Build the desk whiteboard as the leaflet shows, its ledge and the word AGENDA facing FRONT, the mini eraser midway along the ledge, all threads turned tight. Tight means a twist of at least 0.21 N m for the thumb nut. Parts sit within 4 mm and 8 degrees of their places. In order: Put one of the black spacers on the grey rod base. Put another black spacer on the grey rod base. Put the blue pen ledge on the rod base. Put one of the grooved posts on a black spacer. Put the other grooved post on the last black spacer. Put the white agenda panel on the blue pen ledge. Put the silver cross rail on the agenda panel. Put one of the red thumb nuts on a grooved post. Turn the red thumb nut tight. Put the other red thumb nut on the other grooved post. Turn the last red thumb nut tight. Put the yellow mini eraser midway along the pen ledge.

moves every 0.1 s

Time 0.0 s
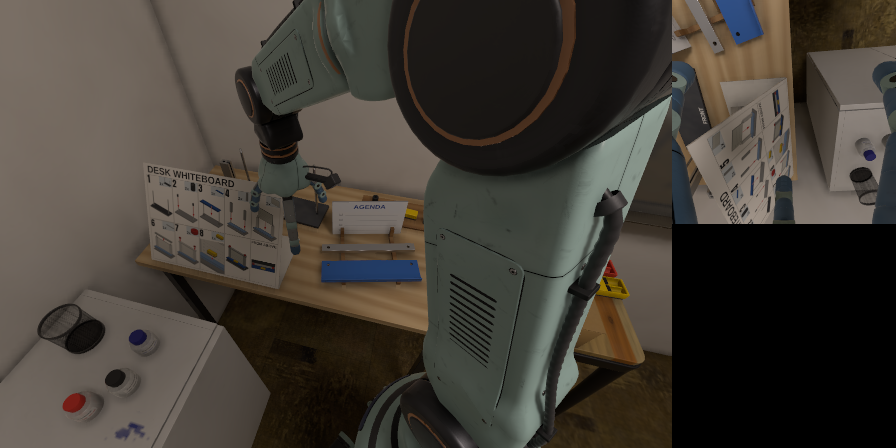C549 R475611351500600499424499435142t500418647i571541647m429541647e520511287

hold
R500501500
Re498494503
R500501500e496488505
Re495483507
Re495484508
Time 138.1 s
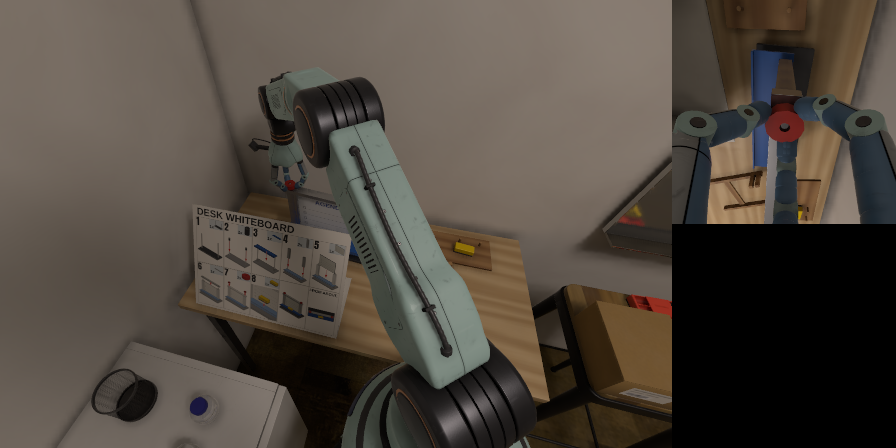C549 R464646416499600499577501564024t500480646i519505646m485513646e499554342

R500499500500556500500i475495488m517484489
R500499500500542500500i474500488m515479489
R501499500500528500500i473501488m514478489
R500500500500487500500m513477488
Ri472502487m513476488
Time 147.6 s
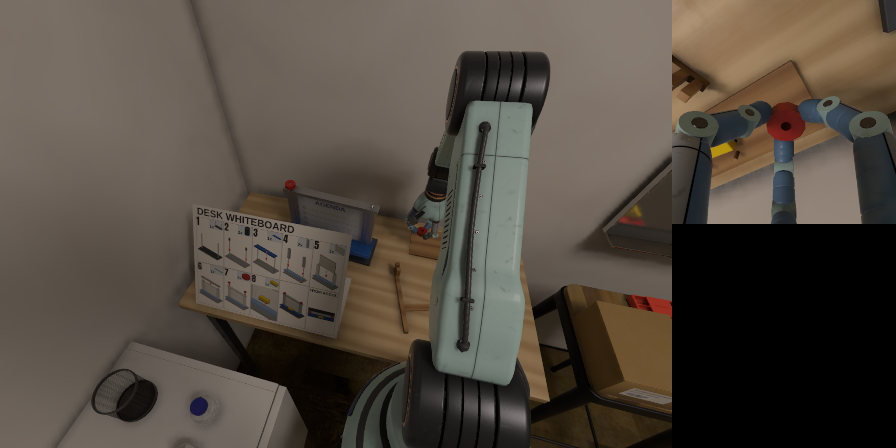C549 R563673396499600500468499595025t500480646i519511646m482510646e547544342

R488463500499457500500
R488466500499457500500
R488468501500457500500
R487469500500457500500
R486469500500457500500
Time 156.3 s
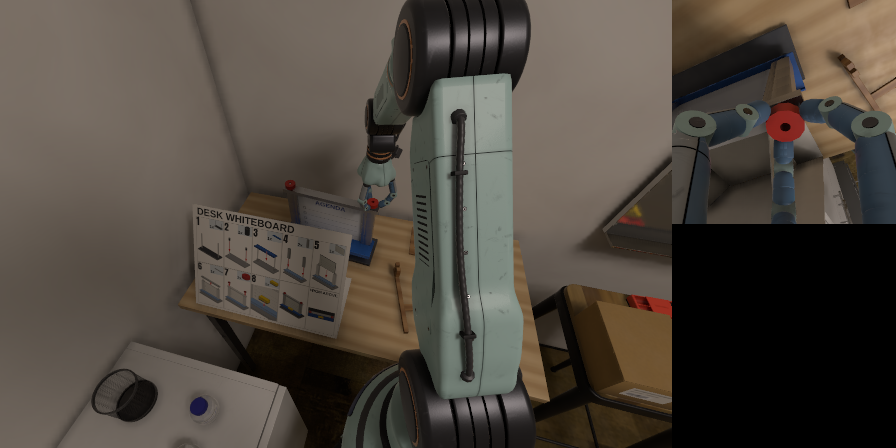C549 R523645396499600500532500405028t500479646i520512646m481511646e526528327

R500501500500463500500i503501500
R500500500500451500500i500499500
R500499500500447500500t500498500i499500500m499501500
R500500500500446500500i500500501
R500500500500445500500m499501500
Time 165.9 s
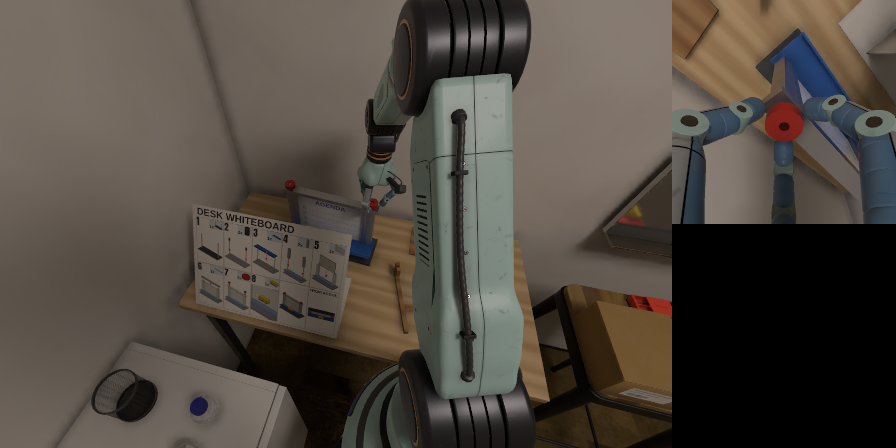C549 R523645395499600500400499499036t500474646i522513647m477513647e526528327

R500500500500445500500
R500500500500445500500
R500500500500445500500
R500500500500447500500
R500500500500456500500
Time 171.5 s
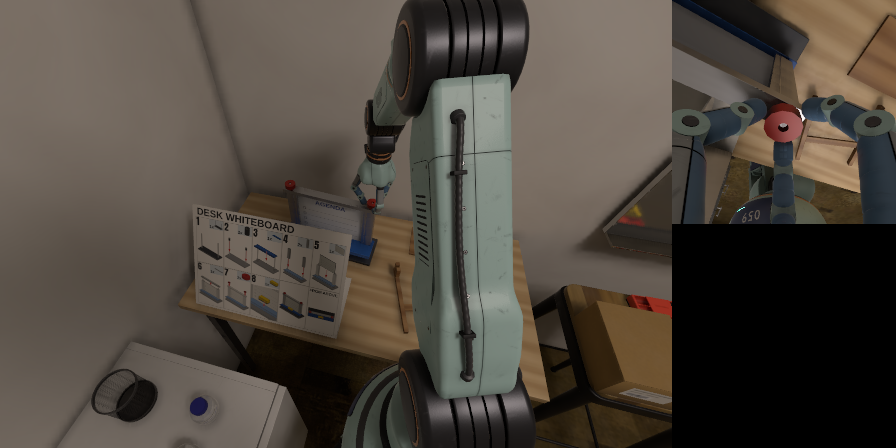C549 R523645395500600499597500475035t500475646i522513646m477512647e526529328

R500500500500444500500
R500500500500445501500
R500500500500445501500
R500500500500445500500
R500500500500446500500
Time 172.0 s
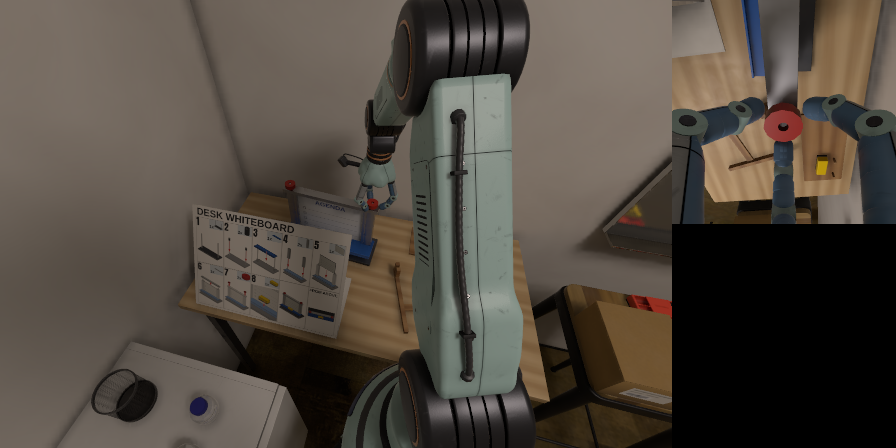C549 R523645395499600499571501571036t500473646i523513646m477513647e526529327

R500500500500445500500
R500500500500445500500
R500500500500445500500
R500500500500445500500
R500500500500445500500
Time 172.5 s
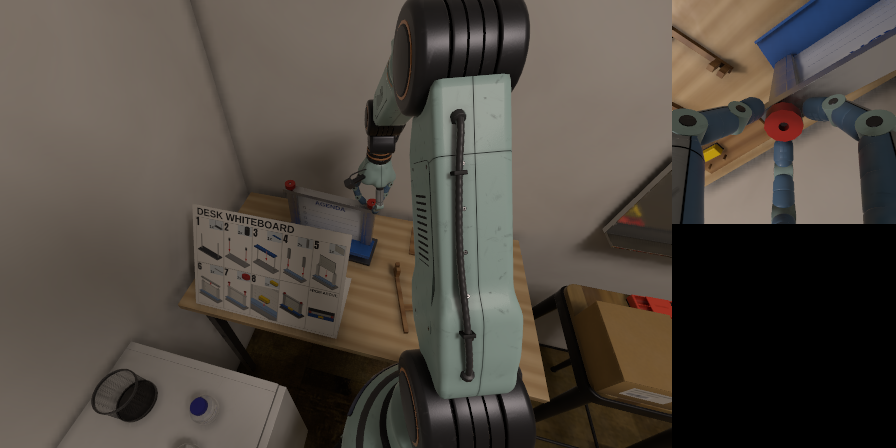C549 R523645395499600500476500597036t500473646i523513646m477513647e526529327

R500500500500444500500
R500500500500445500500
R500500500500445500500
R500500500500444500500
R500500500500445500500
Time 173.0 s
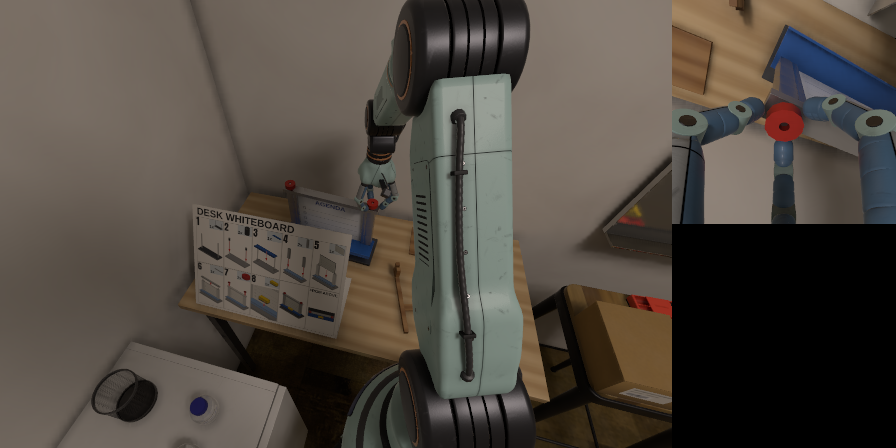C549 R523645395499600500404499529036t500473646i523513646m477513647e526529327

R500500500500446500500
R500500500500445500500
R500500500500445500500
R500500500500445500500
R500500500500445500500
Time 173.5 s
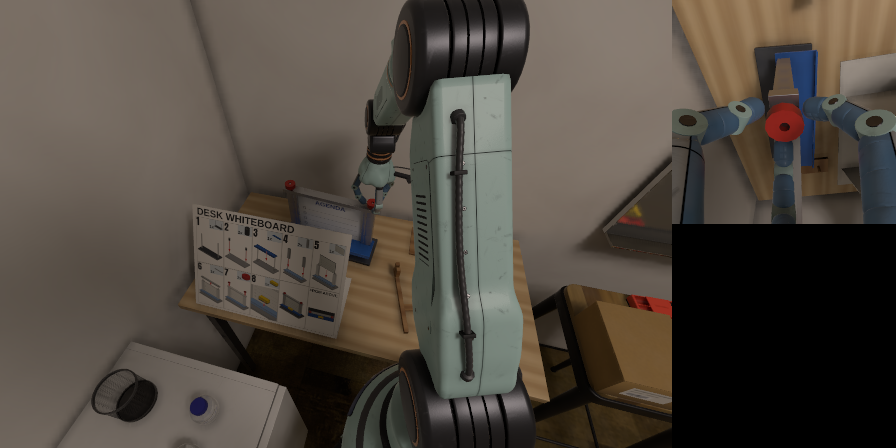C549 R523645395499600499426499433036t500473646i523513646m477513647e526529328

R500500500500447500500
R500500500500456500500
R500500500500468500500
R500500500500483501500
hold
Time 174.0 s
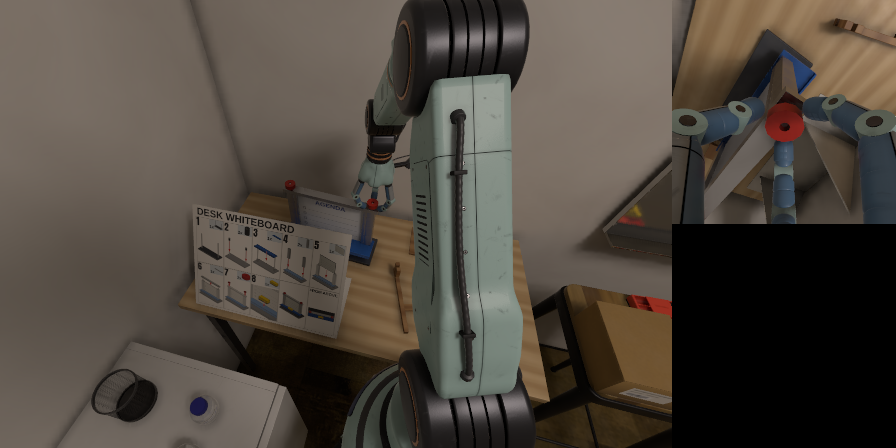C549 R523645395499600499476499403036t500473646i523513646m477513647e526529328

R500500500500499500500
hold
Rt500504500i496498500m504498500
hold
R500500500500501500500i496498500m504498500
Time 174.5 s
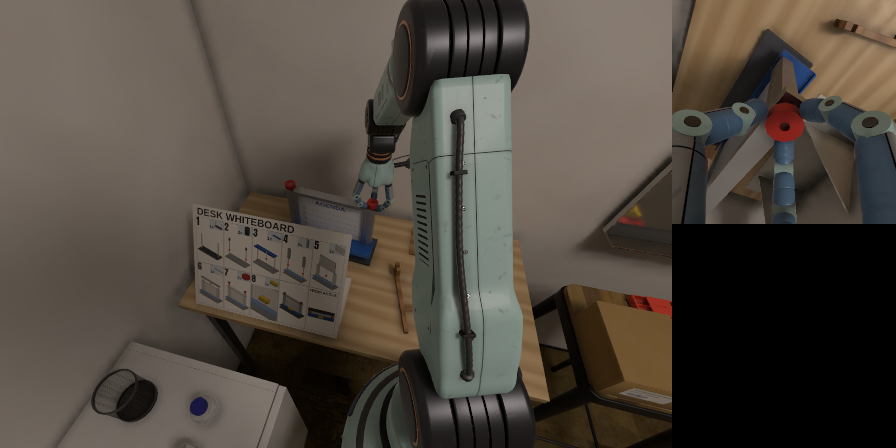C549 R523645395499600499476499403030t500477646i520511646m480511647e526529328

Rt500504500i496498500m504498500
R500499500500502500500i500500501m505498500
R500499500500506500500t500499500i498499499m502499499
R500500499500512500500t500503499i493496497m506497497
R501500499500522500500t500505498i491495496m507495496
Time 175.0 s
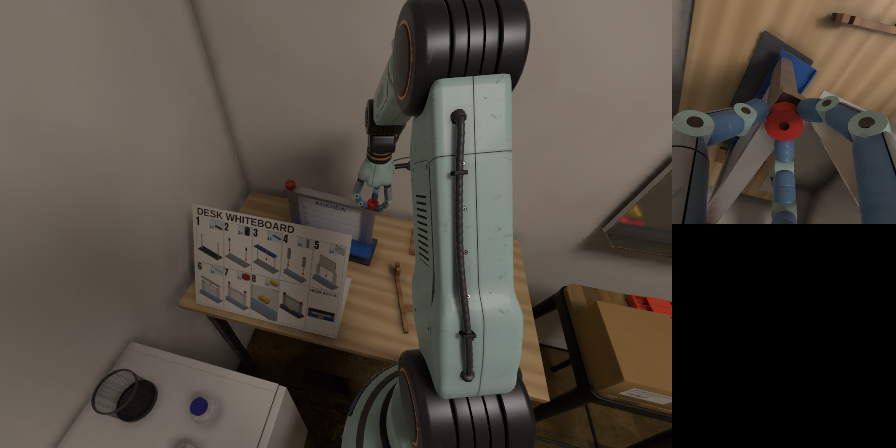C549 R523645395499600499467499406028t500477646i519510647m482511647e526529327

R500500500500533500500i492497497
R500500500500545500500
R500500500500553500500t500505498i492498497
R500500500500557500500t500506497i491497496m507495496
R500500500499558500500t500507497i490497496m508494496
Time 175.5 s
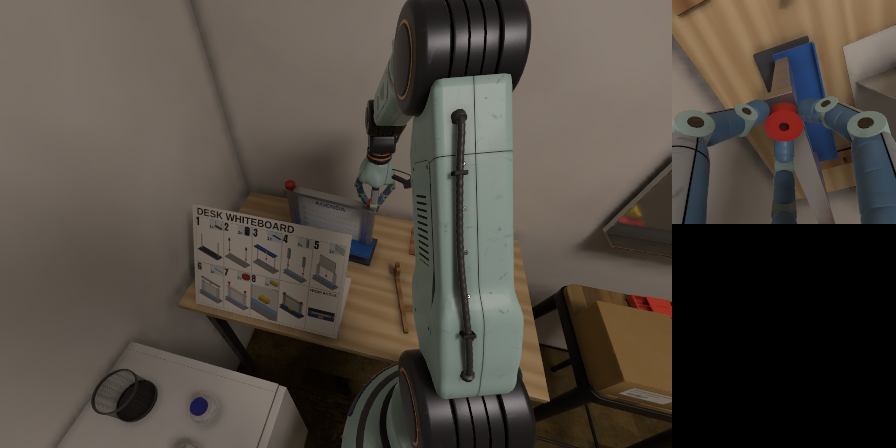C549 R523645395499600500404499472026t500478646i518510646m482510646e526528327

R500499500499558500500i489496495m510493495
R500499500500558500500t500507497
R500500500500558499500
R500499500500558500500
R500499500500558500500
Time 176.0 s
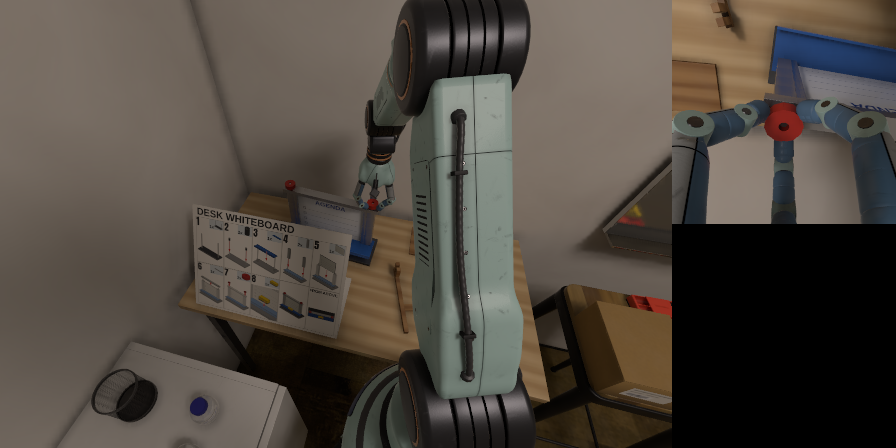C549 R523645395499600500431500572026t500478646i518510646m482510646e526528327

R500500500500558500500
R500499500500557500500
R500499500500558500500
R500500500499558500500
R500499500500558500500
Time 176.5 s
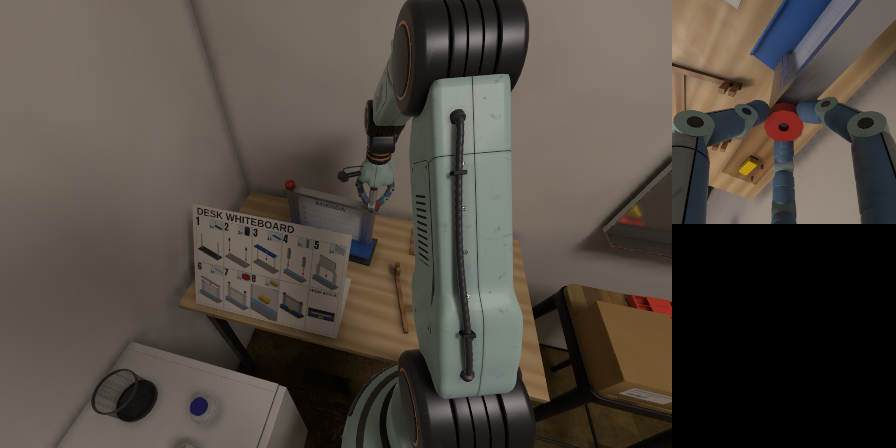C549 R523645395499600499531501595026t500478646i518510646m482510646e526529328

R500499500500558500500
R500500500500558500500
R500500500500558500500
R500499500500558500500
R500499500500558500500
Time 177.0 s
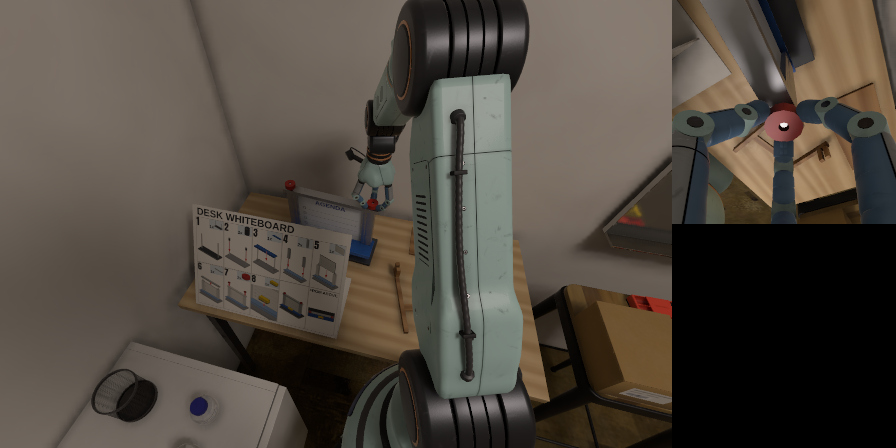C549 R523645395499600499599501517026t500478646i518510646m482510646e526529328

R500500500500559500500
R500500500500558500500
R500499500500557500500m509492495
R500499500500558500500
R500500500500557500500
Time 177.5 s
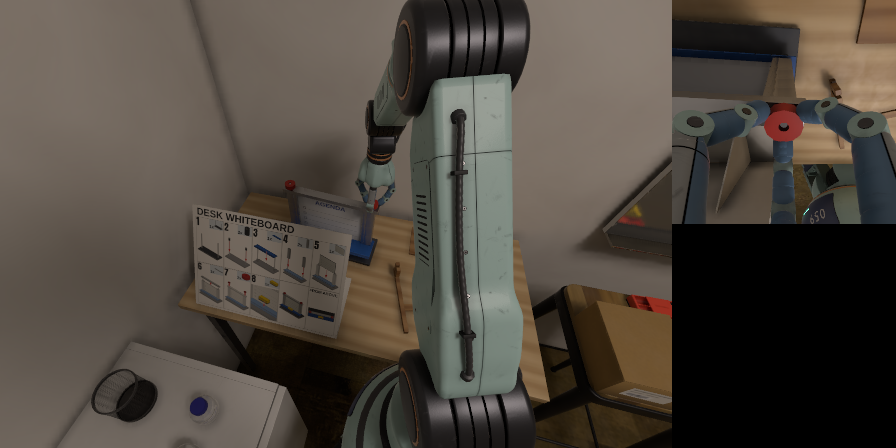C549 R523645395499600499569500428026t500478646i518510646m482510646e526529327

R500499500500546500500
R500499500500533500500
R500499500500518500500
hold
hold
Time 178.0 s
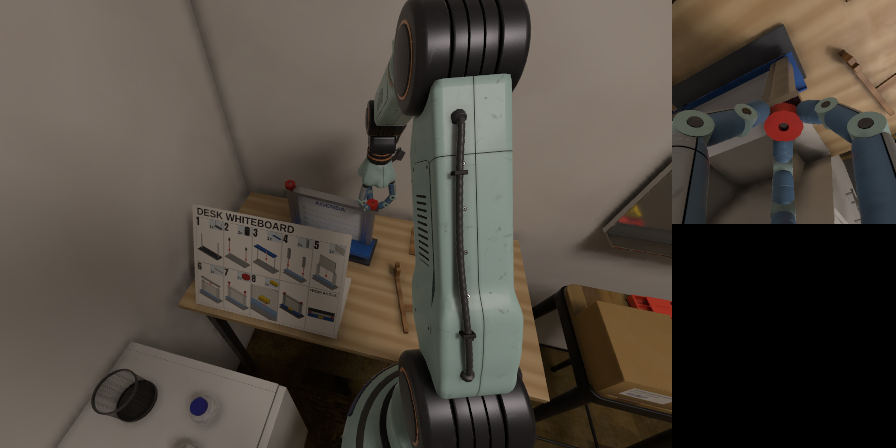C549 R523645395499600500524500403026t500478646i518510646m482509646e526528327

hold
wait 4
R500498500500499500500t500504499i495498498m505497498
R500498500500496500500t500499500i499500500m501500500
R500499500500487500500t500498500i502501500m498501500
R500499500500477500500t500497500i503501500m497502500
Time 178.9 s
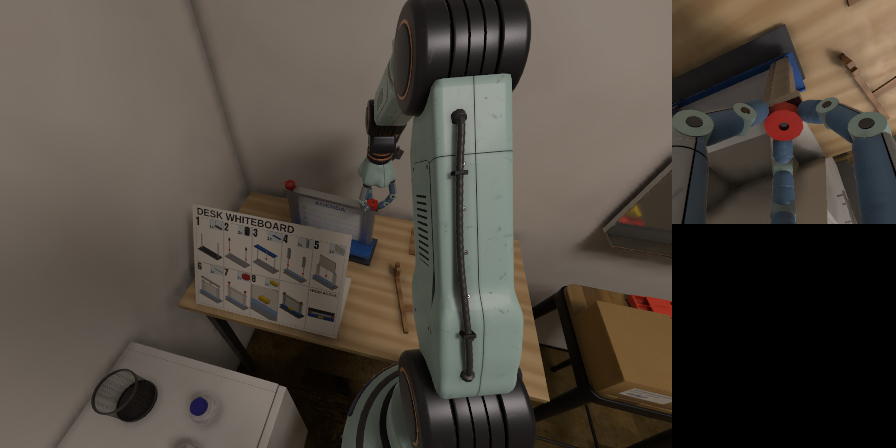C549 R523645395499600500533500406029t500477646i519511647m480510647e526528327

R500500500500463500500
R500500500500452500500t500499500
R500500500500446500500i502501500m499501500
R500500500500445500500m499501500
R500500500500445500500t500499500i502501500m499501500
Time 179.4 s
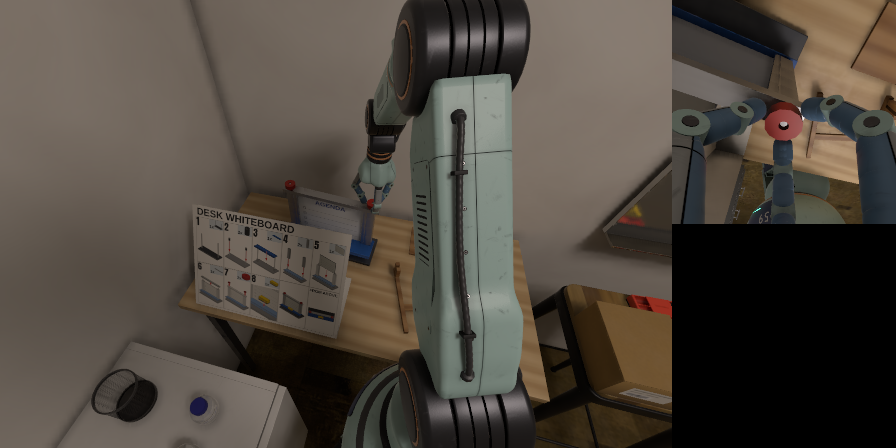C549 R523645395499600499593501464034t500475646i522512646m478512647e526529327

R500500500500445500500i501501500
R500500500500445500500m500501500
R500500500500445500500
R500500500500445501500
R500500500500445501500
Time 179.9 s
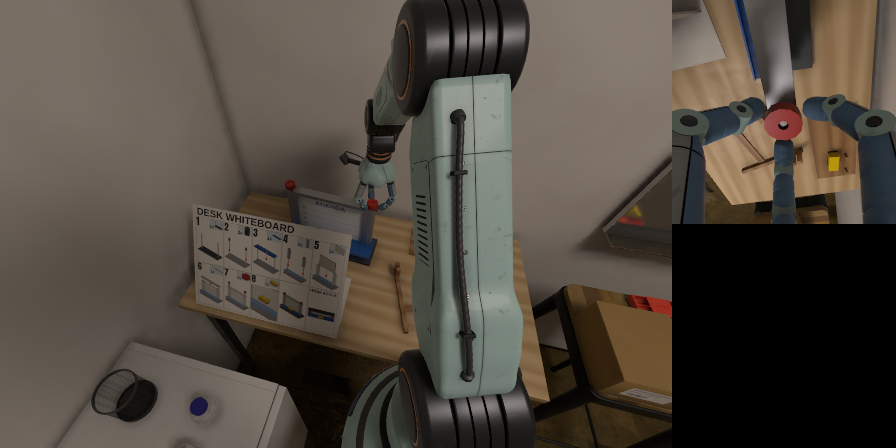C549 R523645395499600499579501562036t500474646i523513646m477513647e526529327

R500500500500445500500
R500500500500444500500
R500500500500445500500
R500500500500445500500
R500500500500445500500
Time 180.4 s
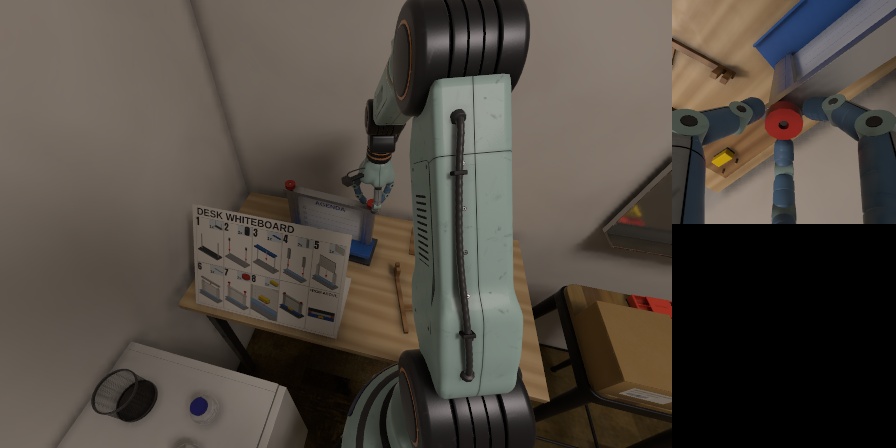C549 R523645395499600499487501599036t500474646i523513646m477513647e526529327

R500500500500445501500
R500500500500445501500
R500500500501445500500
R500500500501445500500
R500500500500444500500
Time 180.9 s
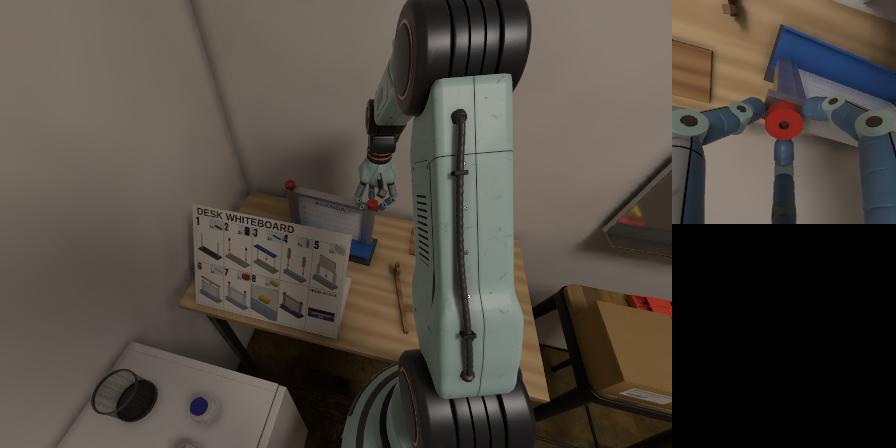C549 R523645395499600500408499540036t500474646i523513646m477513647e526528327

R500500500500445500500
R500500500500446500500
R500500500500444500500
R500500500501444500500
R500500500501445500500
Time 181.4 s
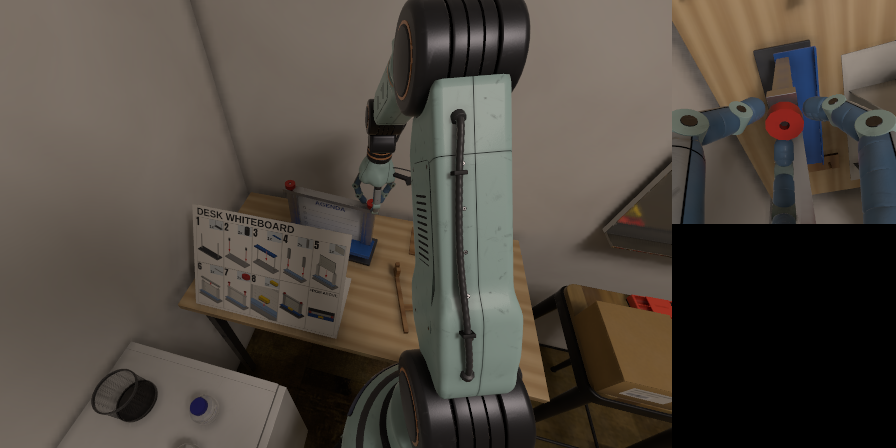C549 R523645395499600499419499441036t500474646i523513646m477513647e526528327

R500500500500448500500
R500500500500457500500
R500500500500468500500
R500500500500483500500
R500500500500494500500
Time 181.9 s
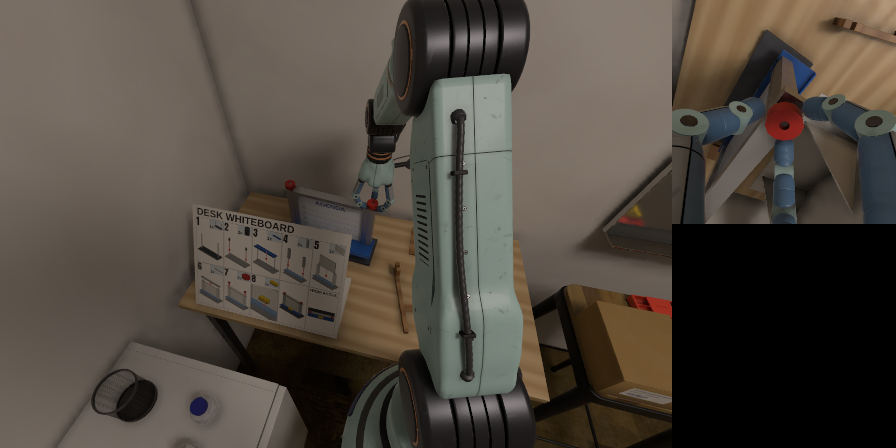C549 R523645395499600499475499403036t500474646i523513646m477513647e526529328

hold
hold
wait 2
R500501500
hold
hold
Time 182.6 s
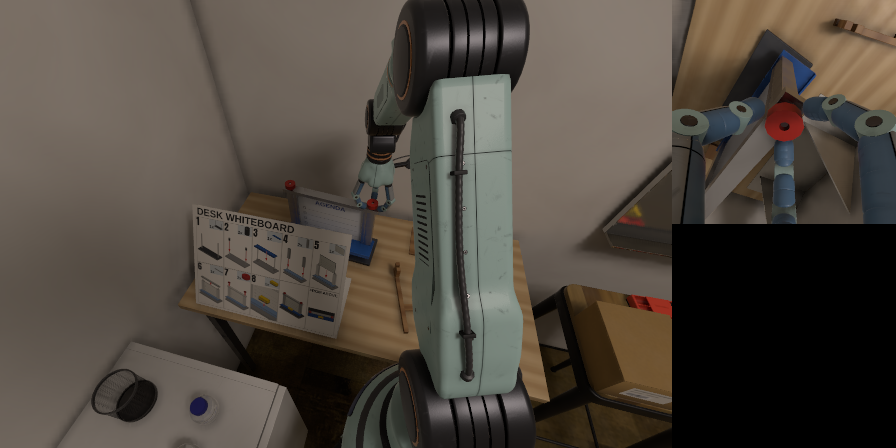C549 R523645395499600499475499403036t500474646i523513646m477513647e526529328

hold
Rt500504500i496498500m505497500
hold
R500500500500501500500t500504500i496498500m505497499
R500500500500502500500t500504500i496498500m501500499
R500500500500506500500t500504500i499500500
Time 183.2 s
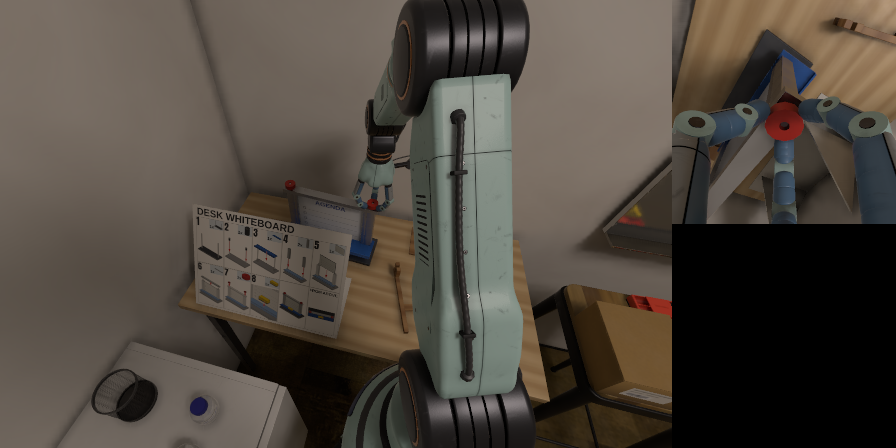C549 R523645395499600499474499403028t500478646i519511647m480511647e526529328

R500500500500512500500t500502499i496497498m506497498
R500500500500522500500t500507496i489494494m513492494
R500500499500533500500t500511494i483491491m517489491
R501500500500545500500t500511495m515490492
R501500500500553500500i484493493
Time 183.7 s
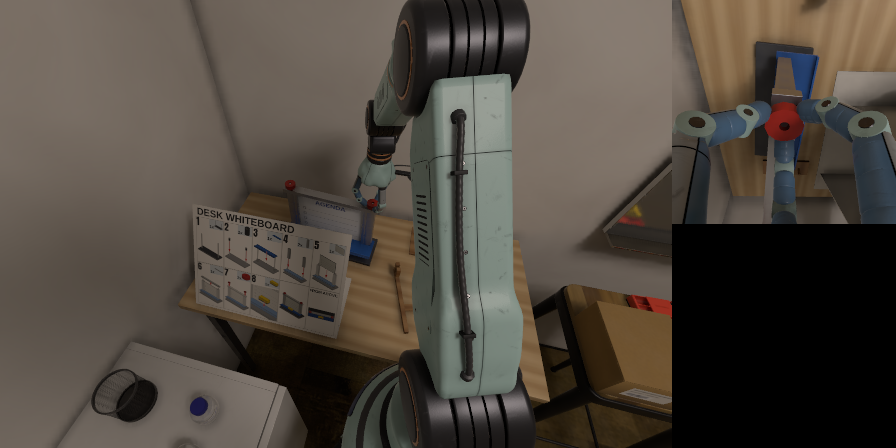C549 R523645395499600500424499435025t500480646i518510646m482511646e526529327

R500500500500557500500t500511495i484493492m516490492
R500500500499558500500t500513494i482491490m518489490
R500500500499558500500t500515493i480490489m520488489
R500500500500559499500i479490488m521487488
R500500499500558499500
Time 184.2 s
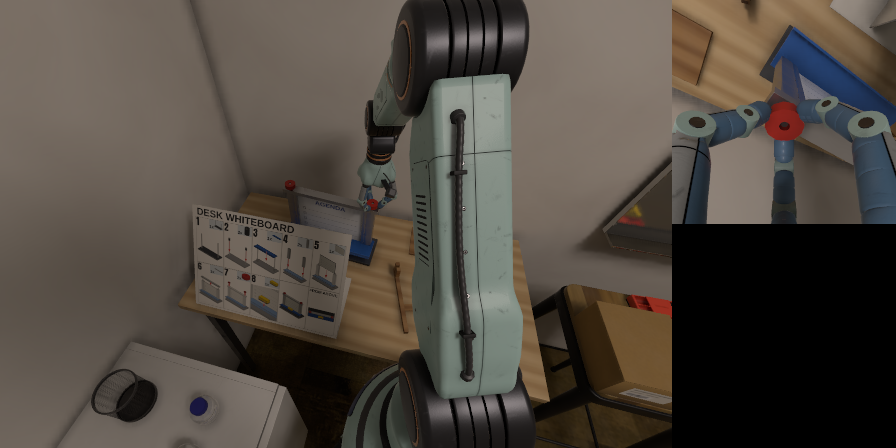C549 R523646395500600500407500537025t500480646i518510646m483510646e526529328

R500500499500558500500i478490488
R500500500500558501500
R500499500500557500500
R500500500499557500500
R500500500499558500500
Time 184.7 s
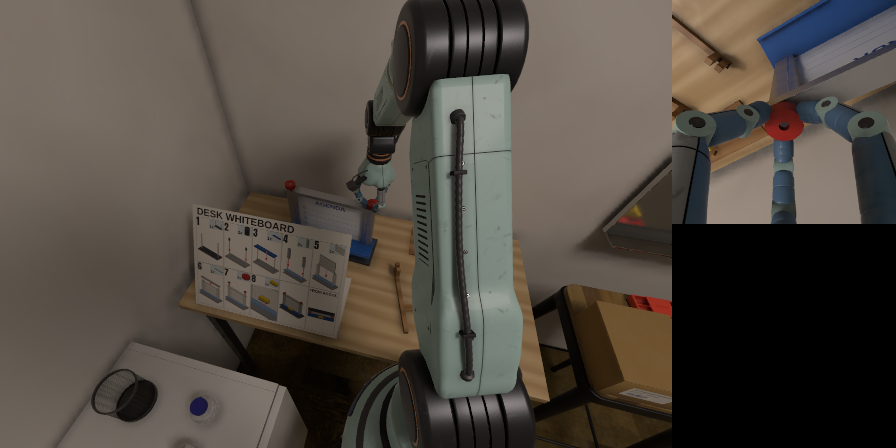C549 R523646395499600499478500597024t500480646i518510646m482510646e526529328

R500499500500558500500
R499500500500558500500
R499500500500558500500t500511495i484494493m514492493
R500500500500558500500i483494492m515491492
R499500501500558500500t500513494i480493490m516489491
